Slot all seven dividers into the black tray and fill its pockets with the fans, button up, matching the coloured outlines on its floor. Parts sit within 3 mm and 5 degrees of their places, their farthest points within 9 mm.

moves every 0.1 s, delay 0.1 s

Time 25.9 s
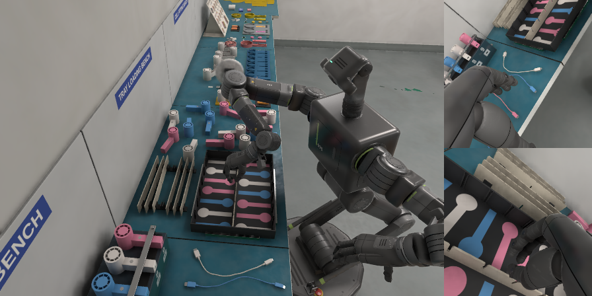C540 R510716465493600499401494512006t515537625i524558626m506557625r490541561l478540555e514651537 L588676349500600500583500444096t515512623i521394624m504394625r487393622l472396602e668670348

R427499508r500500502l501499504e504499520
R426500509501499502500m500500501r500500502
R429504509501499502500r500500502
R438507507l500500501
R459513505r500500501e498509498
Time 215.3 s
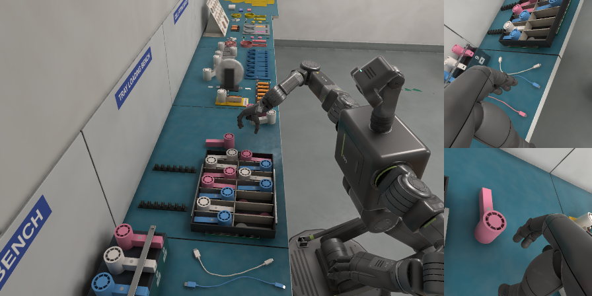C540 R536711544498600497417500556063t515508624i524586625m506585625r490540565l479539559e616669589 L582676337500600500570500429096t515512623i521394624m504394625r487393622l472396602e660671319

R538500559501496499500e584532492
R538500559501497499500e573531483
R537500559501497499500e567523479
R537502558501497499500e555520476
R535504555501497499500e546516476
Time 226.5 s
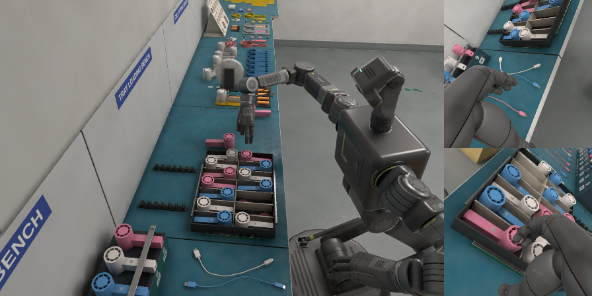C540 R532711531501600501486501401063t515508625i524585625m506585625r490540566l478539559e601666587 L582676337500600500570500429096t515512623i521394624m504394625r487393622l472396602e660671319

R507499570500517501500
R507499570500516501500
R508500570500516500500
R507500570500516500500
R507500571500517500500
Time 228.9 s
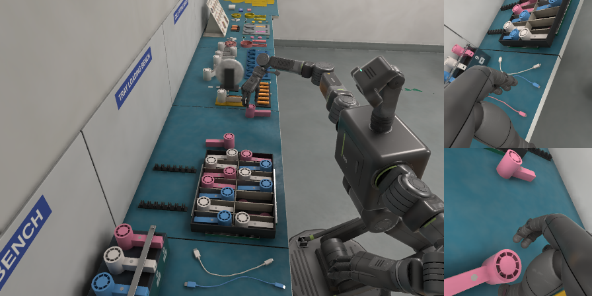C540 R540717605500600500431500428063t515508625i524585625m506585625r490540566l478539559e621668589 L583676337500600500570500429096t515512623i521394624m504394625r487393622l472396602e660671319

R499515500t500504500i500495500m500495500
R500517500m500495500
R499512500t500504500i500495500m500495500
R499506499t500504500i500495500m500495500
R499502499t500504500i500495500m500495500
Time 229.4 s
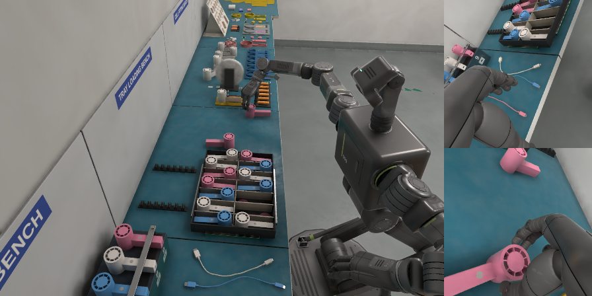C540 R540724606500600500431500428050t515513625i524578626m506578625r490540566l478539559e620668589 L582676337500600500570500429096t515512623i521394624m504394625r487393622l472396602e660671319

Rt500504500i500495500m500495500
Rt500499500i500494500m500495500
Rt500504499i499498499m500498499
R500498500t501515498i499495499m500495498r500500498l501500499
R500491500t502526495i499492498m500491497r500500497l501500497
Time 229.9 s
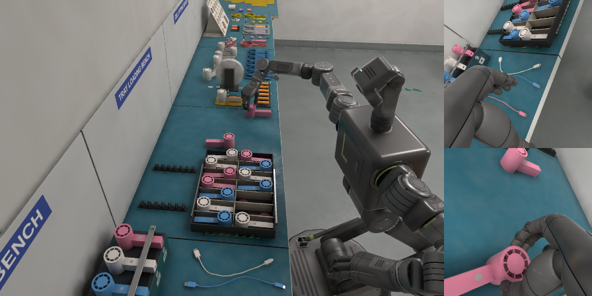C540 R540724606500600500431500428045t515514624i524574625m506574625r490540566l478539559e620668589 L582676337500600500570500429096t515512623i521394624m504394625r487393622l472396602e660671319

R499481499t502528495i499488498m499489497
R499467499t501527494i499486497m499487496r500500497
R499458496m499486496r500500497l501501498
R497457482i498486497m500486496l501501498
R495464465500501499500r500500497l500500498
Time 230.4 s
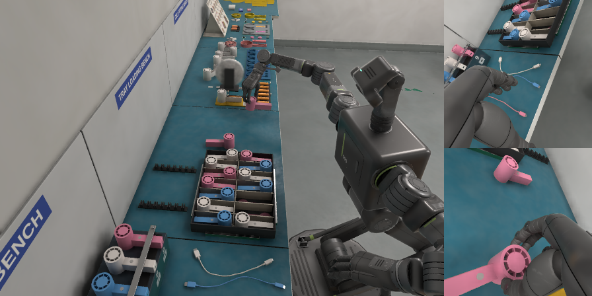C540 R540708603500600500431500428043t515516624i524574625m506574625r490540561l479540555e622668589 L583676337500600500570500429096t515512623i521394624m504394625r487393622l472396602e660671319

R493478449l500500498
R492491438499501499500r500501497l500500498e511504500
R491499432499501499500
R491499433499502499500r500501498l500501498
R492500432
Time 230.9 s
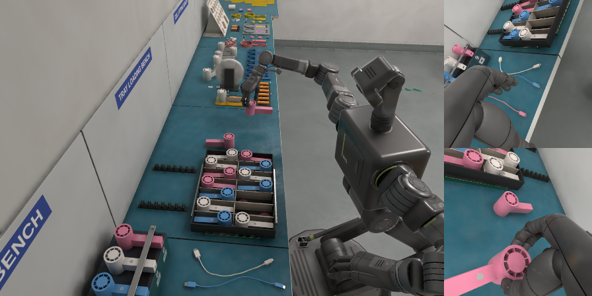C540 R536703570501600500429501430043t515516624i524574625m506574625r490541557l478541552e625668589 L583676337500600500570500429096t515512623i521394624m504394625r487393622l472396602e660671319

R492499432498501500500
R492500433498501499500r500501499l500501499
R491499432498502499500
R491500433
R491500433r499501499
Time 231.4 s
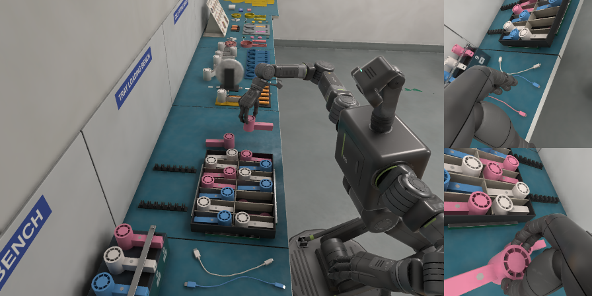C540 R532703539502600498428500431043t515516624i524574625m506574625r490542556l478542551e617667589 L582676337500600500570500429096t515512623i521394624m504394625r487393622l472396602e660671319

R491499432499501499500
R491499432498502499500
R492499433e449494488
R492500434499502499500
R492498434499502500500
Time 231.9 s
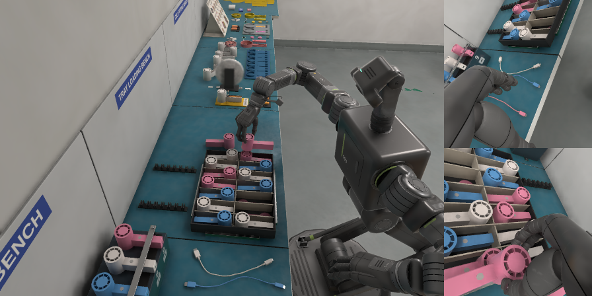C540 R528703504503600497426500432043t515516624i524574625m506574625r489543556l478542551e592664584 L582676337500600500570500429096t515512623i521394624m504394625r487393622l472396602e660671319

R492500433499502499500
R492499433498502499500
R492500434e444492457
R492499435499502500500e448492453
R493500434499502500500e451493447
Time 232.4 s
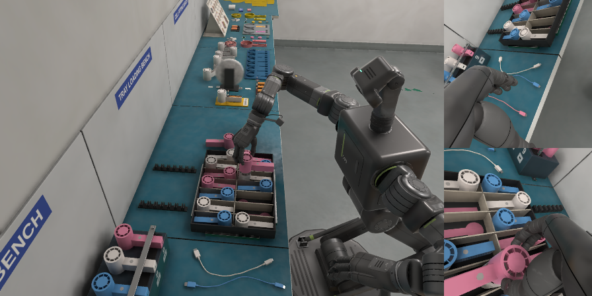C540 R524703470505600495424500435043t515516624i524574625m506574625r489543556l478542551e563661564 L582676336500600500570500429096t515512623i521394624m504394625r487393622l472396602e660671319

R493505440e460498450
R494511448499501500500e469501456
R497515469
R499517488
R500510500499500500500
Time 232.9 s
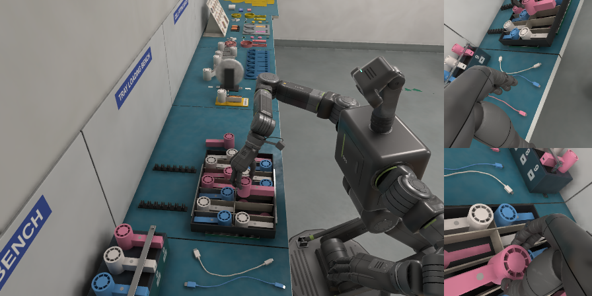C540 R522709448505600495423501436043t515516624i524574625m506574625r489543556l478542551e549662546 L582677336500600500570500429096t515512623i521394624m504394625r487393622l472396602e660671319

R500504502
hold
hold
hold
hold
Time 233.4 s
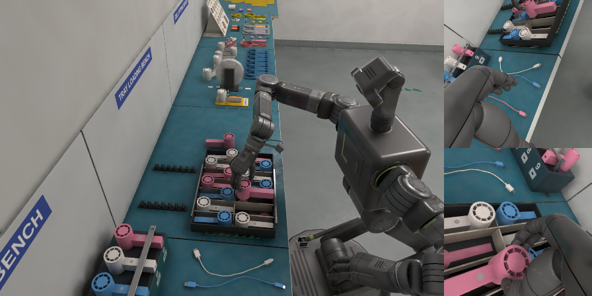C540 R522710448505600494423500436043t515516624i524574625m506574625r489543556l478542551e549663546 L582677336500600500570500429096t515512623i521394624m504394625r487393622l472396602e660671319

hold
R502499503
hold
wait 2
R501501501501501501500
R501505500502501502500
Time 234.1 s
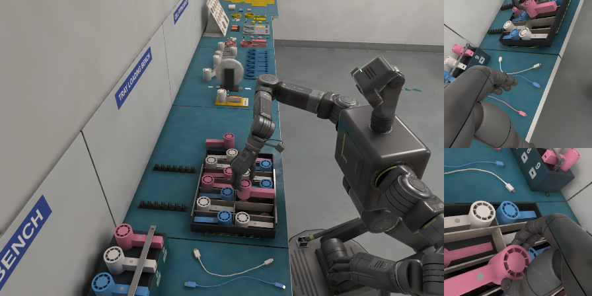C540 R522710449505600494423500436043t515516624i524574625m506574625r489543556l478542551e549663546 L582677336500600500570500429096t515512623i521394624m504394625r487393622l472396602e660671319

R501513500
R501520501
R500522502
R499520502
R500516501
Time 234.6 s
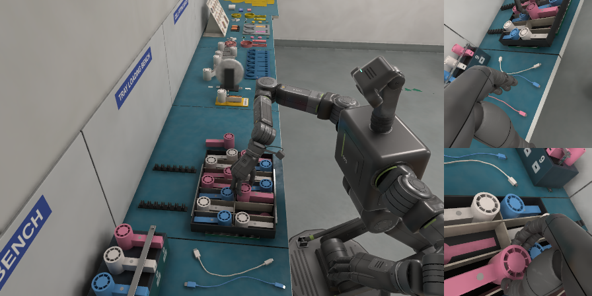C540 R522718449503600496423500436043t515516624i524574625m506574625r489543556l478542551e549668546 L582677336500600500570500429096t515512623i521394624m504394625r487393622l472396602e660671319

R501510501
R500504500
hold
hold
hold
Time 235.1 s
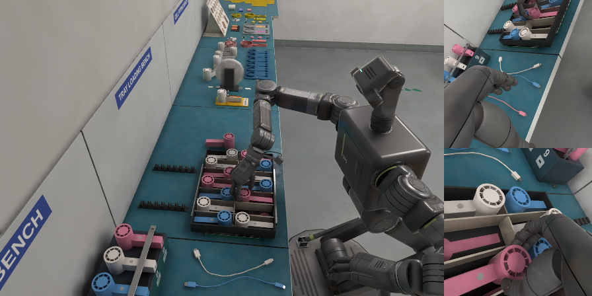C540 R522722449503600496423500436043t515516624i524574625m506574625r489543556l478542551e549670546 L582677336500600500570500429096t515512623i521394624m504394625r487393622l472396602e660671319

R501500501t501514498i499493499m500493499
R501502501t501500500i500499500m500499500
Rt500499500i500501500m500501500
Rt500499500i500502500m500502500
R500498501t500499500i500502500m500502500
R500495501t500498500i500503500m500503500
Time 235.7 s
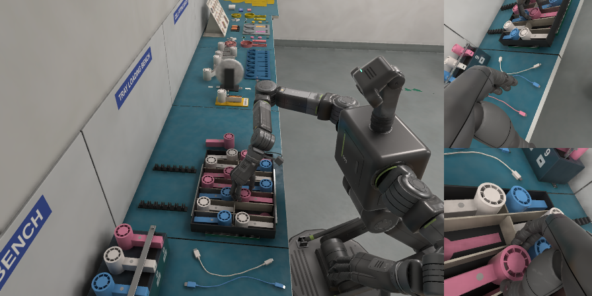C540 R522723449504600496423500436048t515513625i524576625m506577625r489543556l478542551e549670546 L582677336500600500570500429096t515512623i521394624m504394625r487393622l472396602e660671319

R500482503500501500500t500493500i500508500m500508500r500500503l500498503e500486500
R499470508t500494500i500508500m500508500r500499503l500499503
R497469526501501501500t500496500i500506500r500498507l501498506
R495479545501502500500t500499500r500499504l501499503
R492489560501503500500m500501500
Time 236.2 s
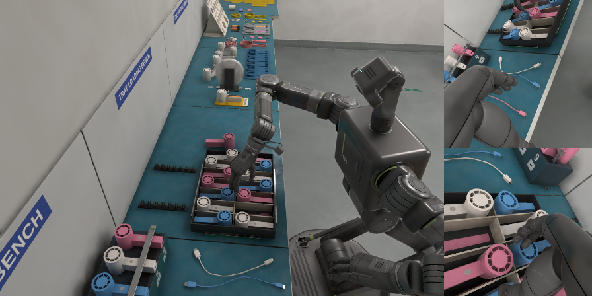C540 R521712461503600497421500438063t515507625i524585625m506585625r490541562l478540556e554664553 L582677336500600500570500429096t515512623i521394624m504394625r487393622l472396602e660671319

R492496565500503500500t500501500r500500502l500500502
R492499567501503501500e542500543
R492500566r500500502e544500539
R491499566501502500500r500500502l501500502e544501534
R491500566501503500500e543504529
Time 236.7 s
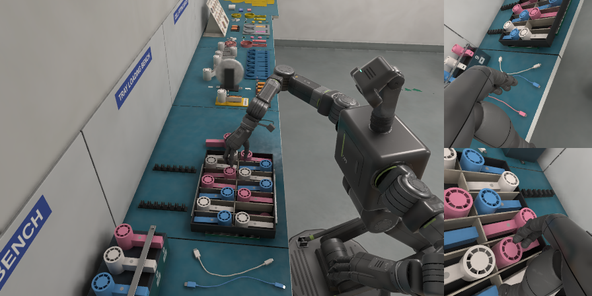C540 R517711491502600498419500442063t515508625i524585625m506585625r490541564l478540558e575665575 L582677336500600500570500429096t515512623i521394624m504394625r487393622l472396602e660671319

R491499566501503501500e542503524
R491500567501503501500r500499501e539503519
R491499565501503500500
R491501565501503500500
R491504561501503501500
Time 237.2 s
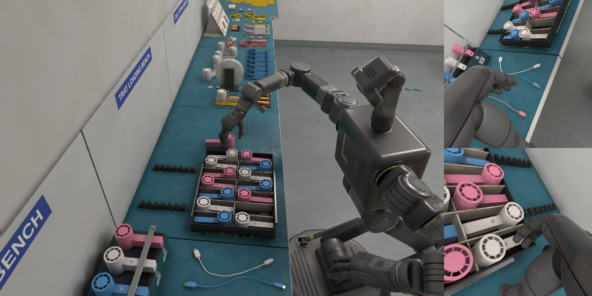C540 R512711524501600499416500446062t515508625i524585625m506585625r490540566l479540559e594666585 L582676337500600500570500429096t515512623i521394624m504394625r487393622l472396602e660671319

R493508552501502501500
R496513533
R498515515
R499511503
R499504500501501500500
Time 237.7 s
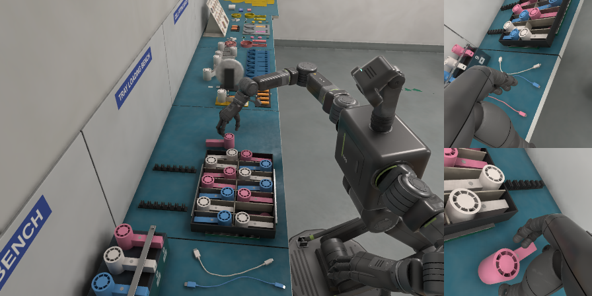C540 R510717540500600499415500448062t515508625i524585625m506585625r490540566l479540559e600667586 L582676337500600500570500429096t515512623i521394624m504394625r487393622l472396602e660671319

hold
hold
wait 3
R499500499
hold
hold
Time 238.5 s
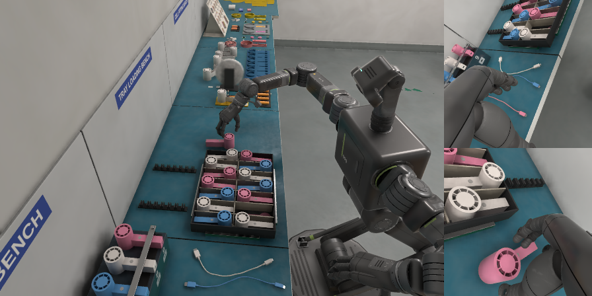C540 R510717539500600500414500448062t515508625i524585625m506585625r490540566l479540559e600667586 L582676337500600500570500429096t515512623i521394624m504394625r487393622l472396602e660671319

hold
R500508500t500504500i500495500m500495500
R499516500
R500518500t500504500i500495500m500495500
R500512500t500504500i500495500m500495500
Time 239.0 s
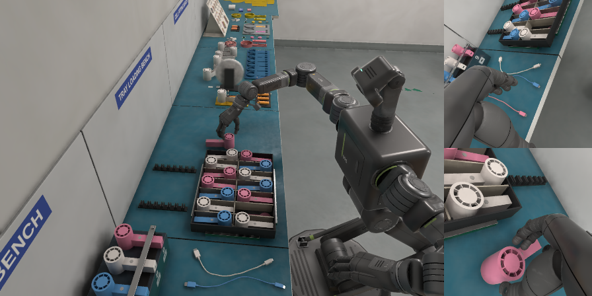C540 R510722539500600500414500448054t515512625i524580625m506581625r490540566l479540559e599668586 L582676337500600500570500429096t515512623i521394624m504394625r487393622l472396602e660671319

R500506500t500504500i500495500m500495500
Rt500504500i500495500m500495500
Rt500504500i500495500m500495500
R500500500t500499500i500495500m500499500
Rt501509499i499496499m500496499r500500499
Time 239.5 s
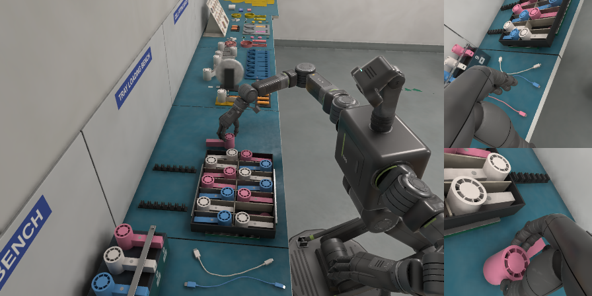C540 R510724539500600500414500448046t515514625i524574626m506575626r490540566l479540559e599668586 L582676337500600500570500429096t515512623i521394624m504394625r487393622l472396602e660671319

R500499500t501520496i499493498m500492497r500500497l500500498
R500491500t502529493i499489497m500489496
R500480500t502526494r500500497l501500497
R500464499t502526494i498486497m500486496r500500497
R501454496l501501498
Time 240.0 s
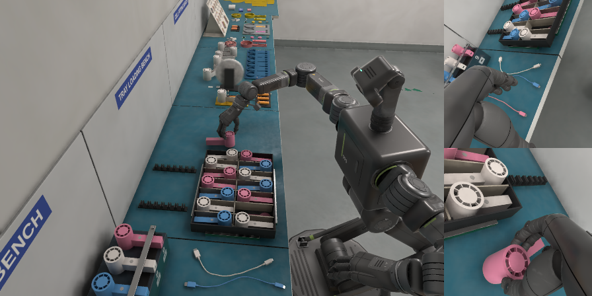C540 R510717539500600500414500448043t515517624i524574625m506575625r490540562l479540556e599667586 L582676337500600500570500429096t515512623i521394624m504394625r487393622l472396602e660671319

R506455479r500500497l500500498
R511467459
R516482442501500500500r500501497l500500498e482494495
R519494435e475492491
R520499432501500501500r500501498l500501498e469491487
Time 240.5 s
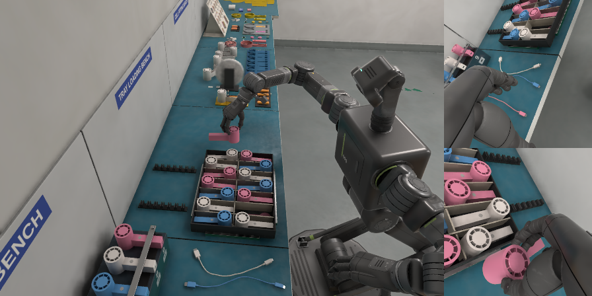C540 R516703518500600501414500448043t515517624i524574625m506575625r490540558l478540553e593664584 L582676337500600500570500429096t515512623i521394624m504394625r487393622l472396602e660671319

R520500431501500501500
R520499431501500501500
R520499431r500501499l500501499
R521499431501501501500
R521500431e445487450
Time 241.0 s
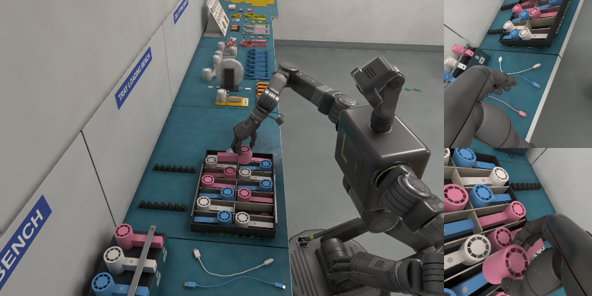C540 R526703483498600504414500449043t515517624i524574625m506575625r490541557l478542552e569661570 L582676336500600500570500429096t515512623i521394624m504394625r487393622l472396602e660671319

R520499431r500501499e447486441
R520499432501500500500e451487434
R521499432501501501500e457486428
R521500433
R520504437500500501500
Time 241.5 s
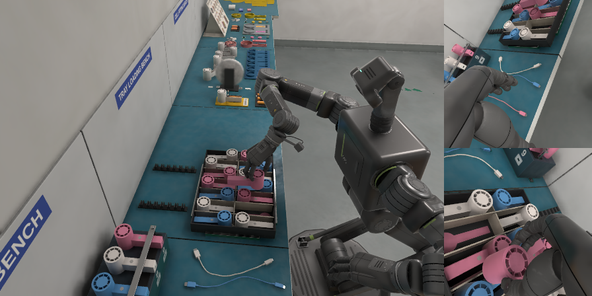C540 R537703448497600506413500450043t515517624i524574625m506575625r490542556l478542551e546653536 L582676336500600500570500429096t515512623i521394624m504394625r487393622l472396602e660670319

R517509445501500501500
R511515465
R505517485e495507480
R501512499e499503494
R501504502e500501497
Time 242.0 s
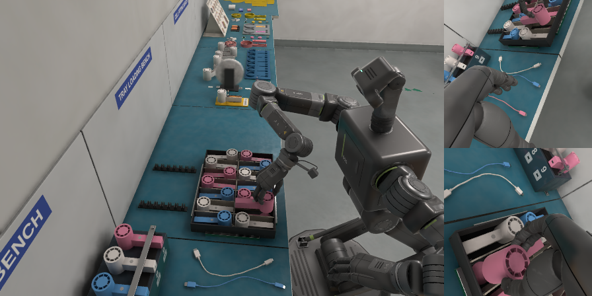C540 R541710432496600507413500450043t515517624i524574625m506575625r490542556l478542551e541656517 L582677336500600500570500429096t515512623i521394624m504394625r487393622l472396602e660671319

hold
hold
hold
hold
hold
R500499503
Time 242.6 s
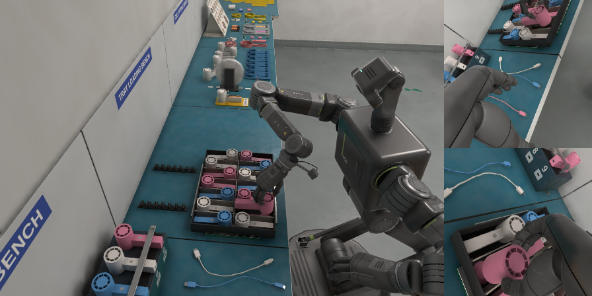C540 R542710432496600507413500450043t515517624i524574625m506575625r490542556l478542551e541656517 L582677336500600500570500429096t515512623i521394624m504394625r487393622l472396602e660671319

hold
hold
R501498501
hold
hold
R500501501499501499500
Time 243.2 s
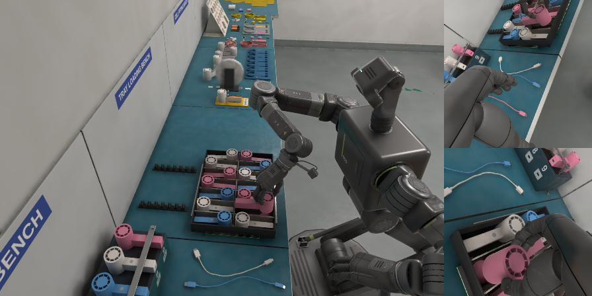C540 R542710432496600507413500450043t515517624i524574625m506575625r490542556l478542551e541656518 L582677336500600500570500429096t515512623i521394624m504394625r487393622l472396602e660671319

R501505501498501497500
R501513501
R501519501
R500522501
R501521501
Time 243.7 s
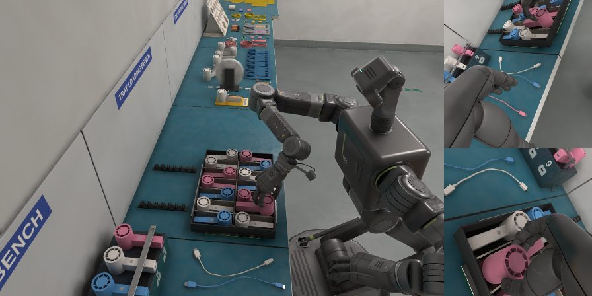C540 R542717432499600505413502451043t515517624i524574625m506575625r490542556l478542551e540661518 L582677336500600500570500429096t515512623i521394624m504394625r487393622l472396602e660671319

R501516501
R501509500
R500504500
hold
hold
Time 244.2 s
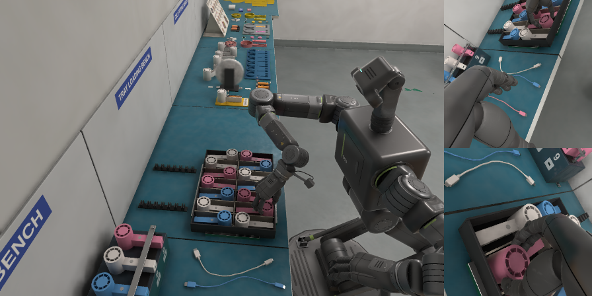C540 R542722432499600505413501451043t515517624i524574625m506575625r490542556l478542551e540665518 L582677336500600500570500429096t515512623i521394624m504394625r487393622l472396602e660671319

hold
R500500501t501514498i499493499m500493498
R500501501t499500500i500499500m500499500
Rt500499500i500501500m500501500
Rt500499500i500502500m500502500
R501498501t500499500i500503500m500502500
R501495501499500500500t500498500i500503500m500503500
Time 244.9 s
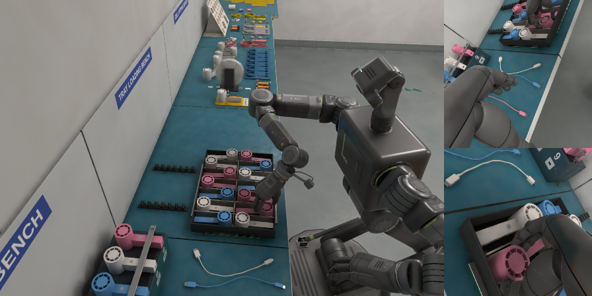C540 R542723432499600505413501451048t515514624i524577625m506577625r490542556l478542551e540665518 L582677336500600500570500429096t515512623i521394624m504394625r487393622l472396602e660671319

R500481501t500493500i500508500m500508500r500500503l501498502e501486500
R500466503i500508500m500508500r500499504l500499503e502476503
R499455513500498500500t500496500r500497504l501497504
R497454526500496500500r500499505l501499505
R494466544499492500500r500499504
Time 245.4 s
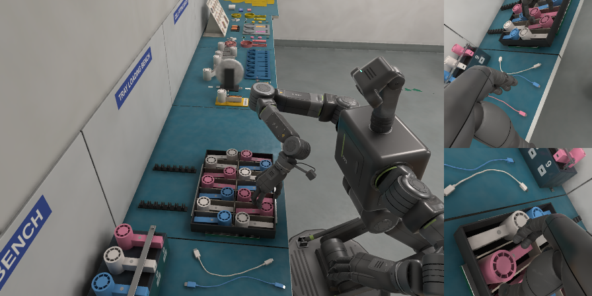C540 R542709435499600504414501449062t515508624i524585625m506585625r490540560l478539555e542655525 L582677336500600500570500429096t515512623i521394624m504394625r487393622l472396602e660671319

R493481558499489499500r500500504l500501503
R491490567499488499500l500500502e537506580
R491492567499488499500r500500502e546508576
R491492566499488499500e553510569
R492493567500487499500e558513562
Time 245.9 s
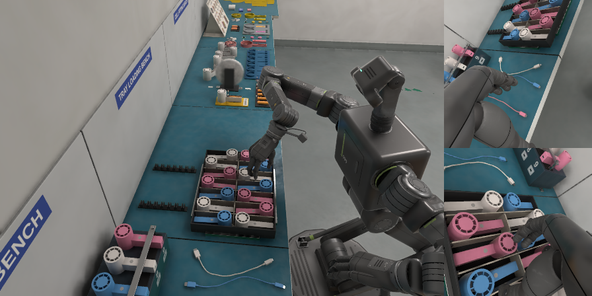C540 R538700465499600502425500434063t515508624i524585625m506586625r490540565l479539559e562658563 L582676337500600500570500429096t515512623i521394624m504394625r487393622l472396602e660671319

R492492566499487499500e561512553
R491492567499488499500e560512543
R491492563499488499500e553510532
R492494557500489500500e543507521
R494496543500492500500
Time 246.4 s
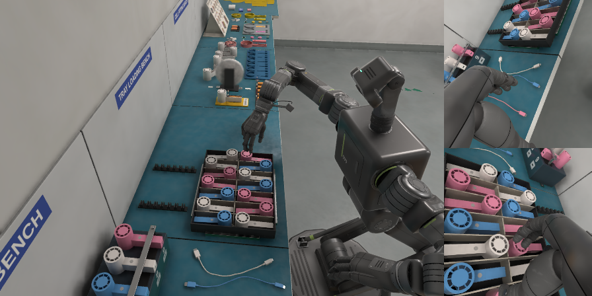C540 R533696499500600500442500419063t515508624i524585625m506586625r490540566l479539559e589663583 L582676337500600500570500429096t515512623i521394624m504394625r487393622l472396602e660671319

R496497528500495500500
R498499513501497499500
R498499504
hold
R499500500500500500500
